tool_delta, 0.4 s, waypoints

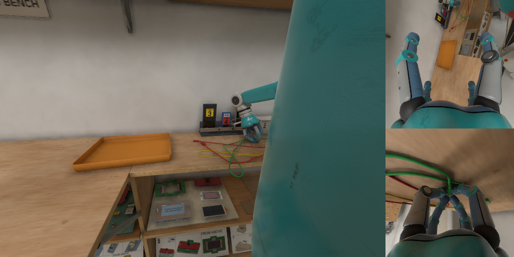R 309 266 567, 37 88 -30, 93 -34 15, 9, tips 0 -13 121, 15 0 121, 0 9 120, -10 0 120. L -247 -161 17, 40 55 74, 85 9 -52, 126, tips 0 73 123, 73 0 123, 0 -73 123, -73 0 123. Base. Head -57 20. Camera 281, 0 34 94, 100 0 0

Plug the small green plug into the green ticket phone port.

R500500500500501498503t500511493i483500489m500516503r485500503 L500500500 B501500501
